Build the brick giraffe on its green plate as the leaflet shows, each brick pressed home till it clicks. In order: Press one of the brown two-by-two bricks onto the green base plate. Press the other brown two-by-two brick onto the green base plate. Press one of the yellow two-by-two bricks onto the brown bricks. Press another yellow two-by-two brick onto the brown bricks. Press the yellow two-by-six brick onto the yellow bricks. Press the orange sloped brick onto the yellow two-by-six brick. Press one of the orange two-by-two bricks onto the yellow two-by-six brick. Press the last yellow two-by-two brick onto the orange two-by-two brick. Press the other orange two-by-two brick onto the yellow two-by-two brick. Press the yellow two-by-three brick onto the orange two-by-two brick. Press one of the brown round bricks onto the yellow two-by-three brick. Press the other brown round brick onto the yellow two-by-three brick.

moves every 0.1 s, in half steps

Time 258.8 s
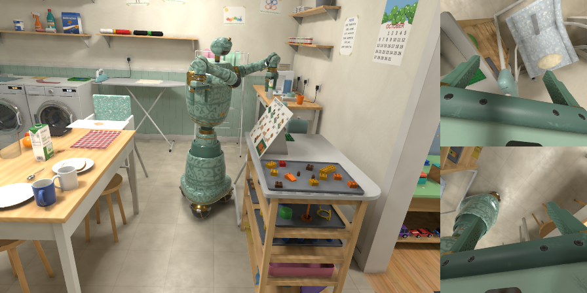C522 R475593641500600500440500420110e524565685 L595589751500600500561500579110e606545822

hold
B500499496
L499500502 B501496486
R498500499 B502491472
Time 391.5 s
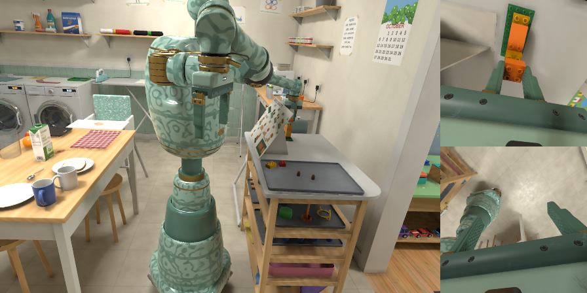C522 R497552400500600500457500409110e528525458 L619623672501600500600499497030e551549656

hold
hold
L498504499
L496508500501500498500
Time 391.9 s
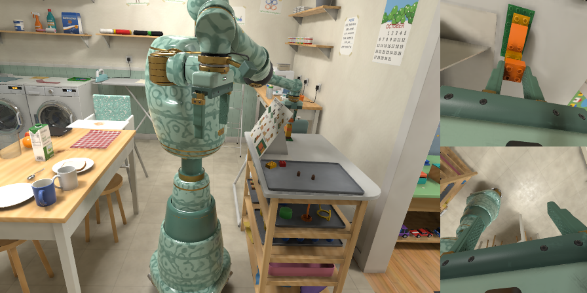C522 R497552400500600500458500409110e528525458 L619624672500600500600500497030e551549656

L496514500
L498514499
L500514500
L500510500
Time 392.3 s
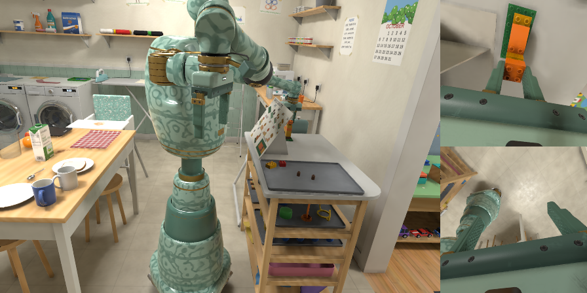C522 R497552400500600500458500409110e528525458 L619626672501600500600499497030e551551656

L500510500
L497512501
L498514499
L498518499
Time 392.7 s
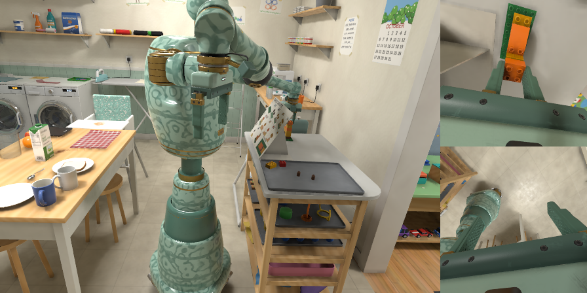C522 R497552399500600500458501409110e528525458 L619627672501600500600499497030e551551655

L498524499
hold
L498518499
L500510500
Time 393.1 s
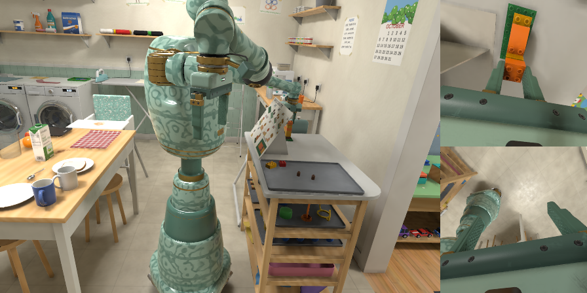C522 R497552399500600501458501409110e528525458 L619627672501600500600499497030e551552655

hold
L498508499500500500500
hold
hold
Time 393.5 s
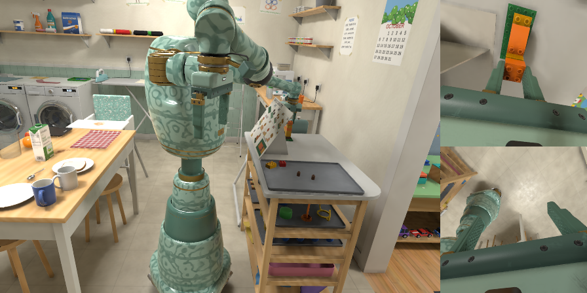C522 R497552400500600500458500409110e528525458 L619627672501600500600499497030e551551655

L499502502
L500496500
L500492500
L497490501
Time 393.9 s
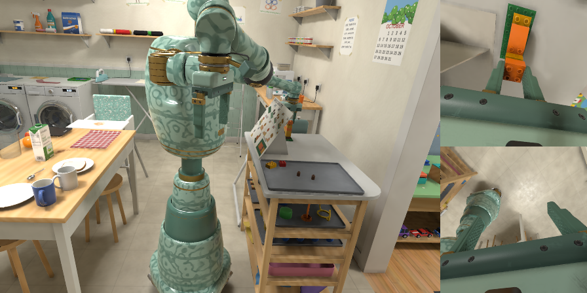C522 R497552400500600500458500409110e528525458 L619627672501600500600499497030e551551656

hold
hold
hold
L501500498
L499502497
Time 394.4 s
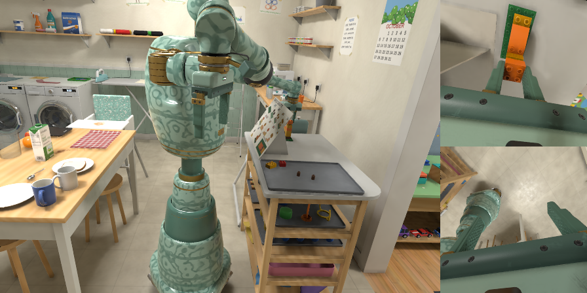C522 R497552400500600500458500409110e528525458 L619626672501600500600499497030e551550656

L498504499501500498500
L498508499
L499510502
L500512500
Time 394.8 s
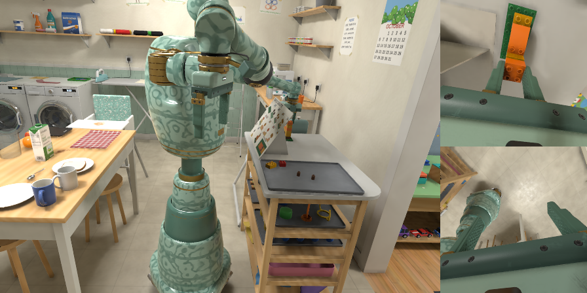C522 R497552400500600500458500409110e528525458 L619627671502600500600498497030e550551656

L500514500
L500518500
L500522500
L500524500
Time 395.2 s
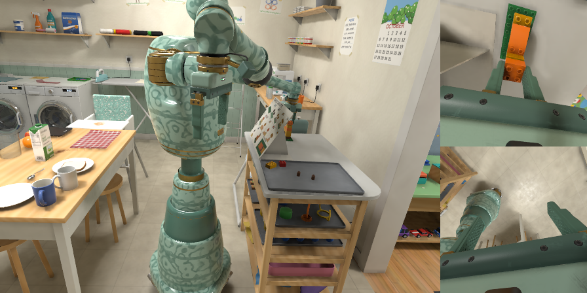C522 R497552399500600501458501409110e528525458 L619627671502600501600498497030e551551655

L500518500
L500510500
L500508500
hold
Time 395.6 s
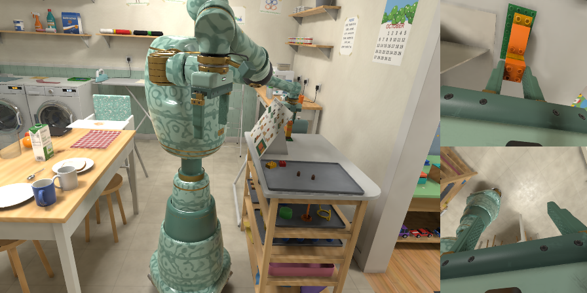C522 R497552400500600500458500409110e528525458 L619627671502600501600498497030e550551656

hold
L500502500
L500496500
L500492500
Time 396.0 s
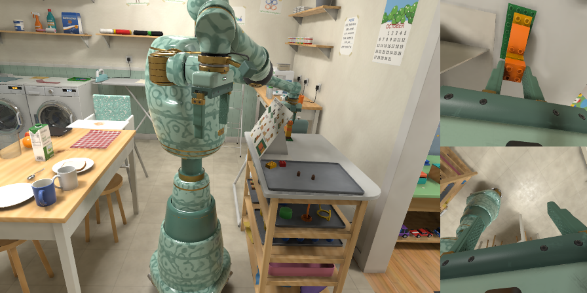C522 R497552400500600500458500409110e528525458 L619627672502600500600498497030e550551656

L498490499
hold
hold
L499498502
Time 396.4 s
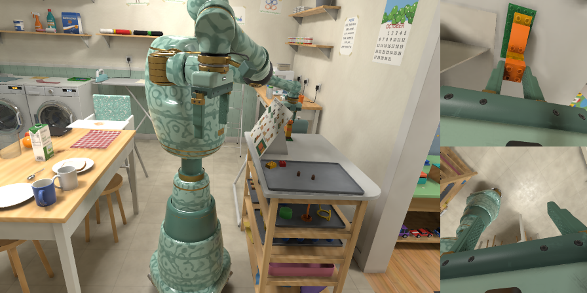C522 R497552400500600500458500409110e528524458 L619626671502600500600498497030e550550657

hold
hold
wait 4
L499502502
L499504502
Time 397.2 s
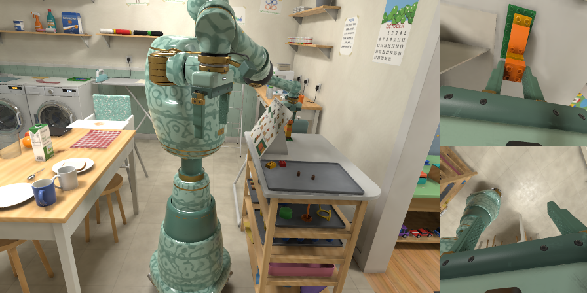C522 R497552400500600500458500409110e528525458 L619626672502600500600498497030e550550656

L499506502
L500508500
L500510500
L500512500
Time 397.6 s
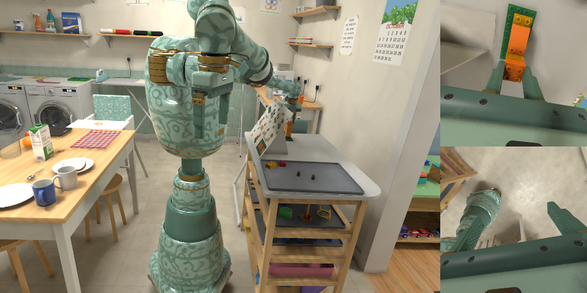C522 R497552400500600500458500409110e528525458 L619628672502600500600498497030e550551656

L500512500
L500516500
L499518502
hold
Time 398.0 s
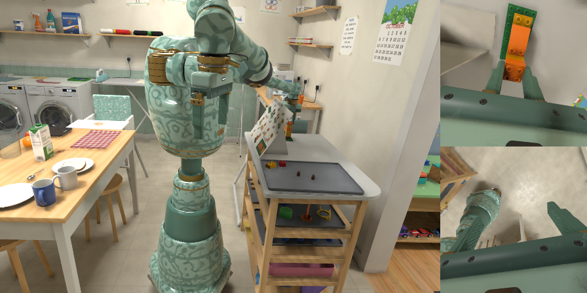C522 R497552399500600500458501409110e528525458 L619628672502600500600498497030e551552655

L500510500
L500502500
hold
L498500499500500500500
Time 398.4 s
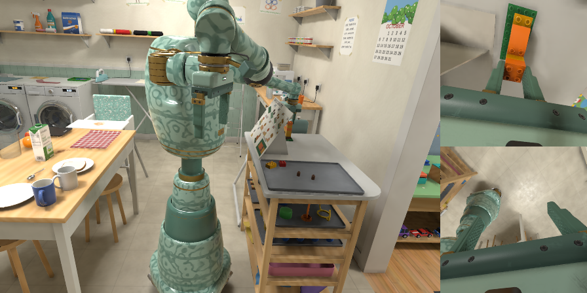C522 R497552400500600500458500409110e528525458 L619628672502600500600498497030e551552655

hold
L499500502
hold
hold
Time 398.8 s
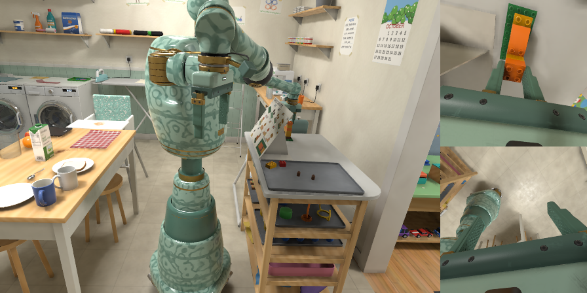C522 R497552400500600500458500409110e528525458 L619628672502600500600498497030e551552655

L500500500500500500528
hold
hold
hold
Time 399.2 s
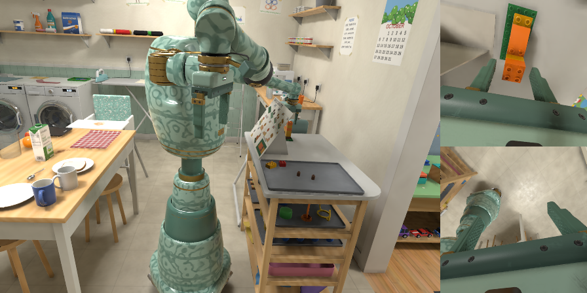C522 R497552400500600500458500409110e528525458 L619628672502600500600498497058e551552655

L498496499
L498478499
L501454498500498500488
L502430490500486500500
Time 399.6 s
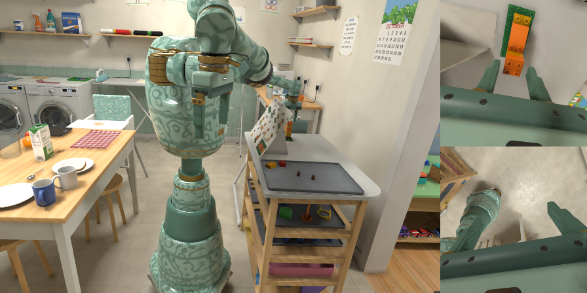C522 R497552400500600500458500409110e528525458 L619622672502600500600498499046e550549657

L506422472500474500500
L511438438500466500500
L516462406500462500500
L518478389500460500500
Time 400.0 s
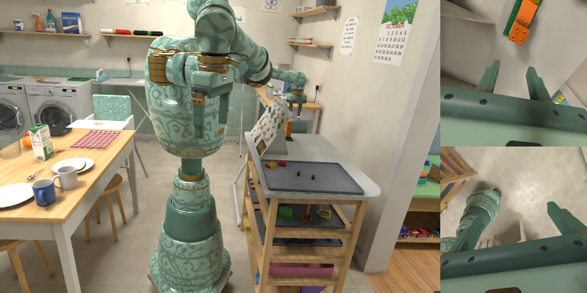C522 R497552400500600500457500409110e528525458 L621611657502600501597498523046e549542659

L517482387498460499500
L514484388498462499500
L512484387500462500500
L511486385500460500500
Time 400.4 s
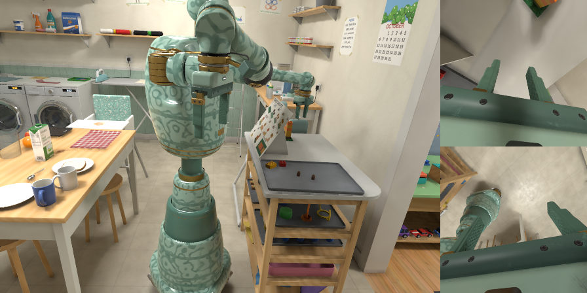C522 R497552400500600500458500409110e528525458 L624607634501600501587498549046e553546655

L511486385500460500500
L507488385498460499500
L502490386498462499500
L499492384498462499500
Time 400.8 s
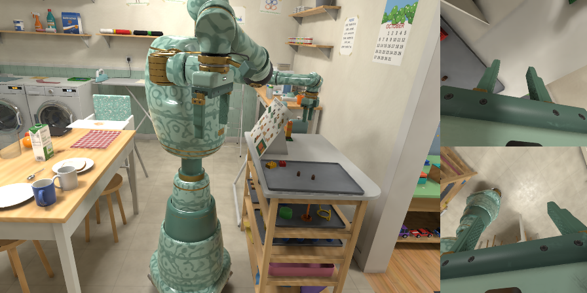C522 R497552400500600500458500409110e528525458 L625605610501600501570498571046e560552647

L498494386498462499500
L493496386500460500500
L488500384500460500500
L479502385498460499500
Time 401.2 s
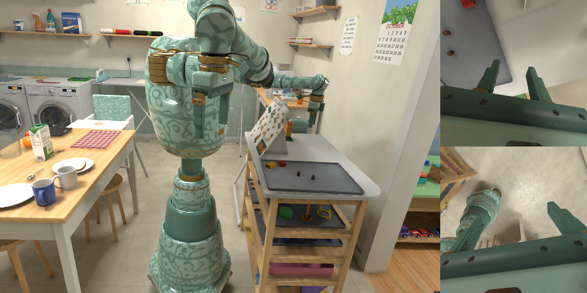C522 R497552400500600500458500409110e528525458 L623604586501600501548498588046e568555635

L471506389498462499500
L463514394498462499500
L452522401498462499500
L439532411498460499500
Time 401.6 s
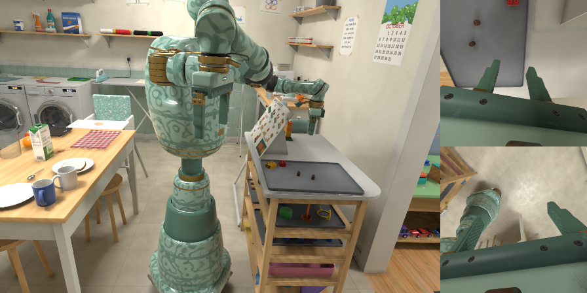C522 R497552400500600500458500409110e528525458 L614608564500600501522499598046e572558625

L427540426500460500500
L415550447500462500500
L409558464498462499500
L407562486498462499500
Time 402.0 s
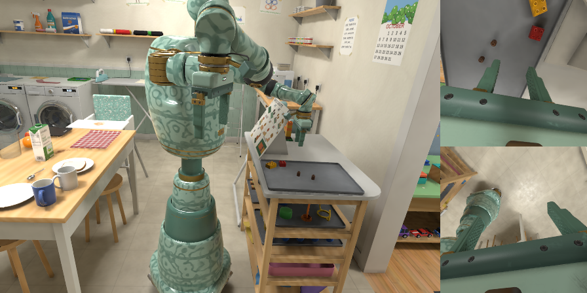C522 R497552400500600500458500409110e528525458 L597619554501600501494499600046e571563622

L408564502498462499500e467538524
L412564514498462499500
L415564522500460500500
L431554525500462500500
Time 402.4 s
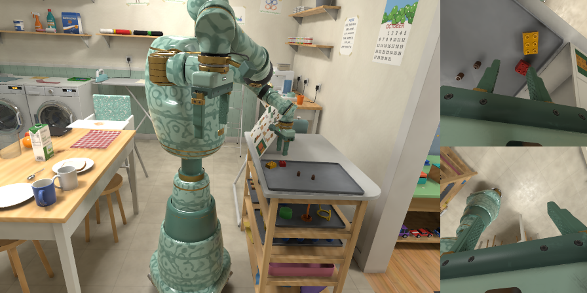C522 R497552400500600500458500409110e528525458 L578632558500600501466499594046e564570628

L446544525500462500500
L461534519500462500500
L474526514500464500500
L486514508498478499500
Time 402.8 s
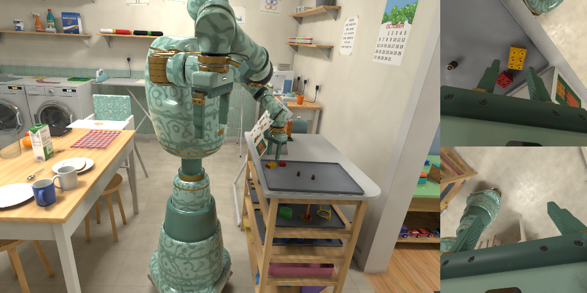C522 R497552400500600500458500409110e528525458 L572639561500600501445500584046e559573632

hold
hold
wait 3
L503500499
hold
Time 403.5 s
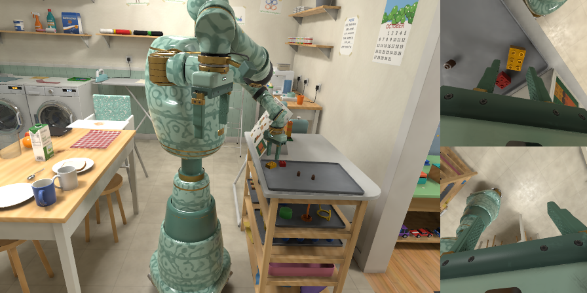C522 R497552400500600500458500409110e528525458 L571639561500600500442500582046e559573632

hold
hold
L493516502502496501500
L487536501
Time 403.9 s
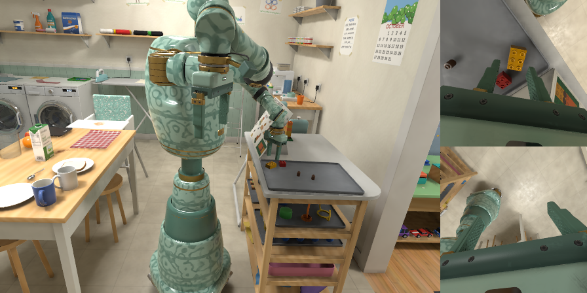C522 R497552400500600500458500409110e528525458 L571640561500600500442500581046e558574632

L487550501500496500500
L493550502500496500500
L495540502
L497528501
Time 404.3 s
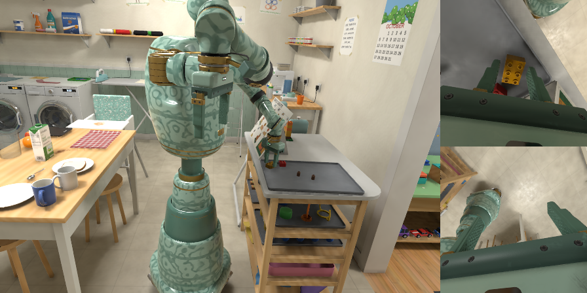C522 R497552400500600500458500409110e528525458 L569649561499600501439499580046e556578630

L499514502
hold
hold
L500498500500500500460
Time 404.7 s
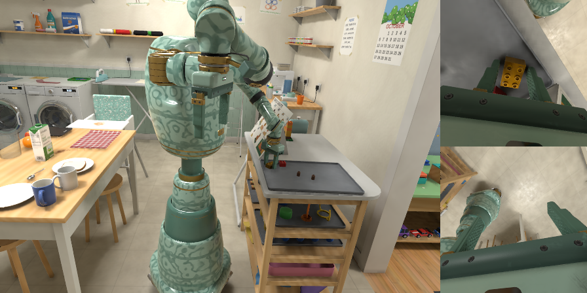C522 R497552400500600500458500409110e528525458 L569652561500600501439499580046e555579630

L500500500500500500460
L500500500500500500465
hold
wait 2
L498478499
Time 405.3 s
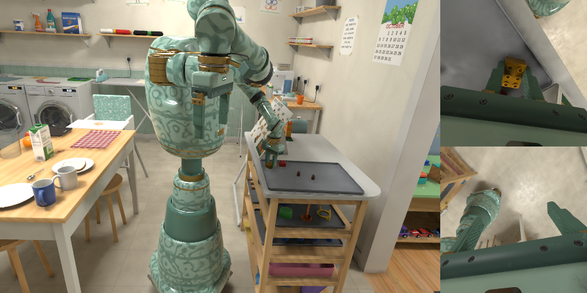C522 R497552400500600500458500409110e528525458 L570652561500600501439499580030e555579630

L503456497498502499500
L521438491498512499500
L540430483500524500500
L564432477500532500500
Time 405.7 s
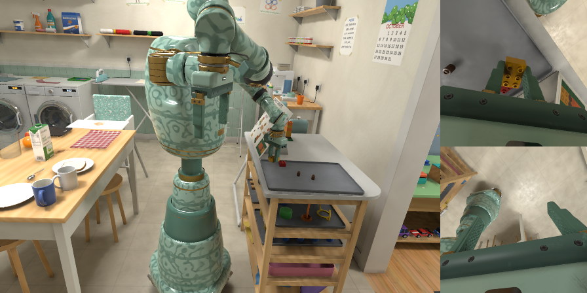C522 R497552400500600500458500409110e528525458 L572643560500600500444500583030e559574631

L580438474499536502500
L589442478499538502500
L592440483500538500500
L590438493501538498500
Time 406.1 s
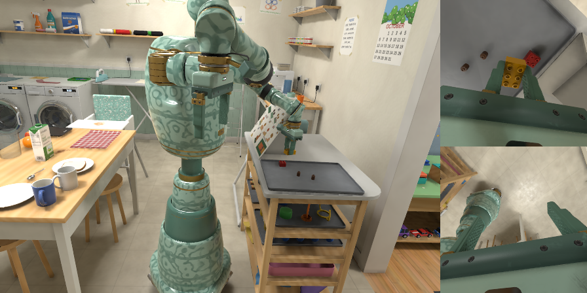C522 R497552400500600500458500409110e528525458 L589630555500600499468500595030e567569624

L588436505501538498500
L584436521500538500500
L580436536500538500500
L571440556500538500500e507472515
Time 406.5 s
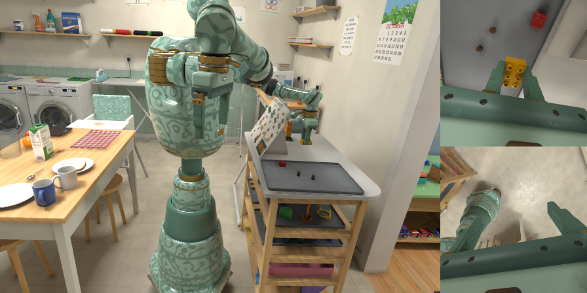C522 R497552400500600500458500409110e528525458 L609615558500600500498500600030e572561622

L560446574500538500500e498476529
L545456585500538500500
L535462594501538498500
L525472603501538498500
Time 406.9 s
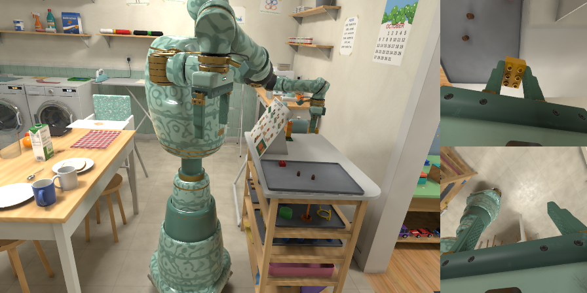C522 R497552400500600500458500409110e528525458 L620605575501600499526501597030e570556630

L516478606500540500500
L509486608500540500500
L504492610500538500500
L499498611502538501500
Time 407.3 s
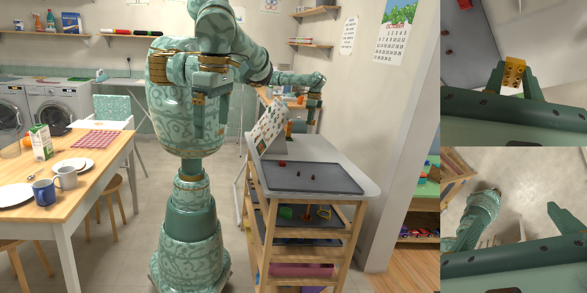C522 R497552400500600500458500409110e528525458 L623602597501600498551501586030e564552642

L497502610502538501500
L495506609500538500500
L494510609500538500500
L493514610501540498500
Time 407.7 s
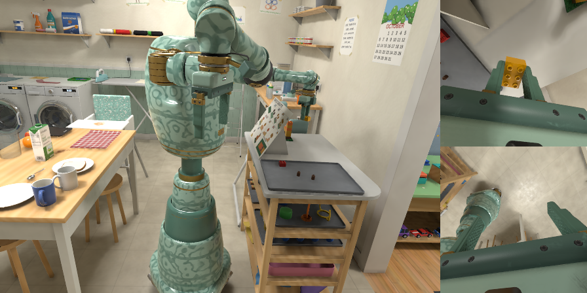C522 R497552400500600500458500409110e528525458 L622604620501600498573501569030e556546653

L492516608501540498500
L490518607501540498500
L490522605502538501500
L490526605502540501500
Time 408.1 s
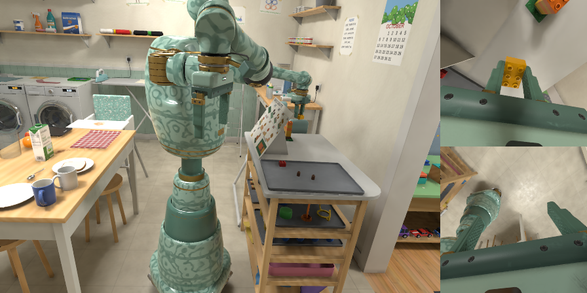C522 R497552400500600500458500409110e528524458 L621608640502600498587500549030e550541659

L491530603500540500500
L491532597501540498500
L493532587503538499500
L493530570503538499500
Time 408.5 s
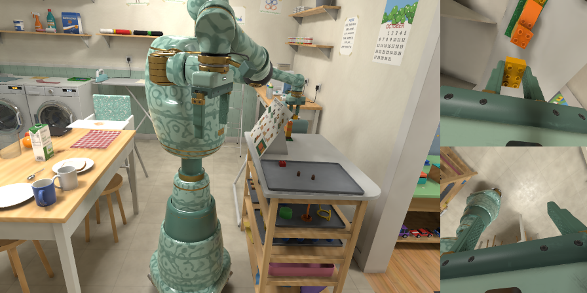C522 R497552400500600500458500409110e528525458 L620614661501600498597499523030e549541660

L496528552500538500500
L498522533500530500500
L500514517502520501500
L500506506
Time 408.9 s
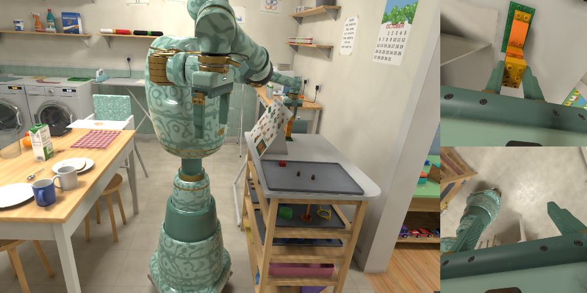C522 R497552400500600500458500409110e528525458 L619620671501600498600499498030e550545658

hold
L498500499
hold
L500500500498500499500
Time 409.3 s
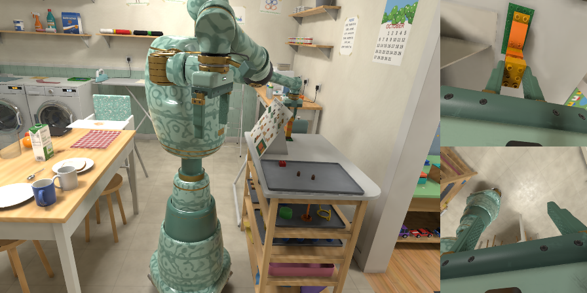C522 R497552400500600500458500409110e528525458 L619620671501600499600499497030e550546658

hold
L498500499
L496500499499500497500
L498504499
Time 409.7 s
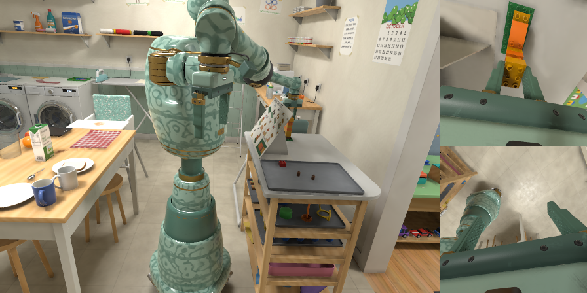C522 R497552400500600500458500409110e528525458 L619621671502600498600498497030e550545658

L498506499
L500506500
L499508502
L500510500
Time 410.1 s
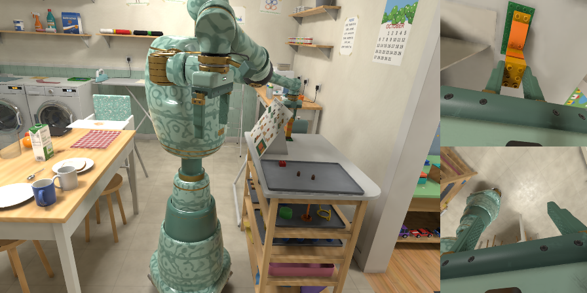C522 R497552400500600500458500409110e528525458 L619622671502600498600498497030e550546658

L498510499
L498512499
L498516499
L500520500
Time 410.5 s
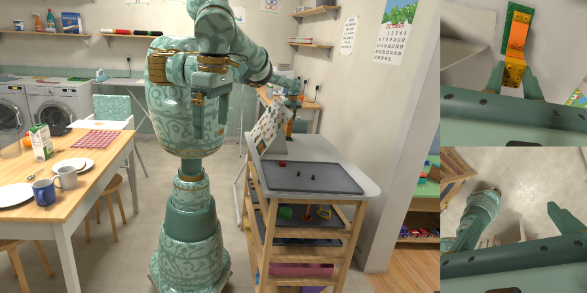C522 R497552399500600500458501409110e528525458 L619623671503600498600497497030e550547657

L500524500
L498522499
L498514499
L500508500
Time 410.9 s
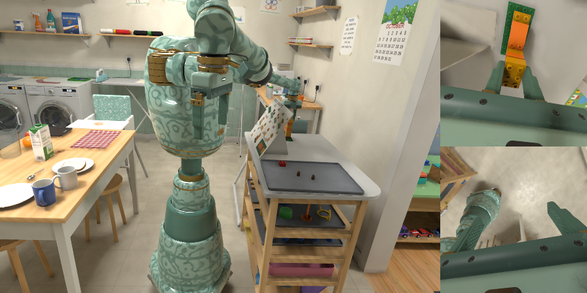C522 R497552400500600500458501409110e528525458 L619623671503600498600497497030e550547657

hold
hold
L500502500
L500496500
L500492500
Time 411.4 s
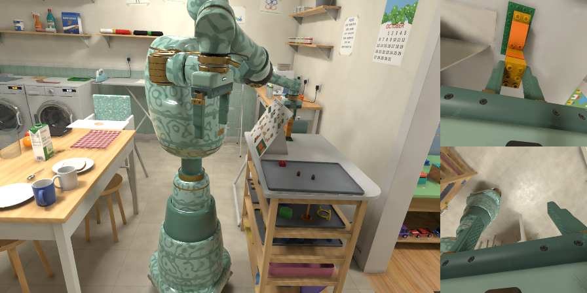C522 R497552400500600500458500409110e528525458 L619623671502600498600498497030e550546658

L498490499
hold
hold
hold
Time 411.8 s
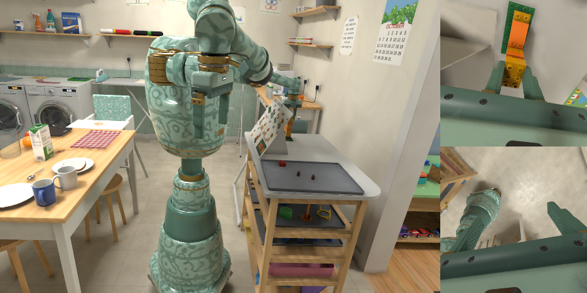C522 R497552400500600500458500409110e528525458 L619621671502600498600497497030e549546658

hold
L500498500
hold
L500502500
